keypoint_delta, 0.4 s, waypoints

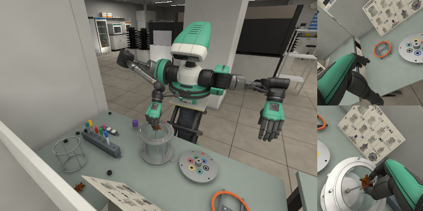R -17 503 620, -3 100 -2, -29 -2 -96, 5, tips 15 33 124, 16 59 125, 6 46 62, -10 43 56, -22 42 51. L 475 440 519, 0 100 0, 46 0 89, 96, tips 15 12 123, 21 -106 124, 4 -106 125, -13 -107 122, -28 -104 102. Base. Camera 703, 0 51 86, 100 1 0

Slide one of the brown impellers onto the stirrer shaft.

R500510501499500494501500503t502515496i502486495m500500500r500500500l501499501 L500500500t500500500i500500500m500500500r500500500l500500500 B500500500
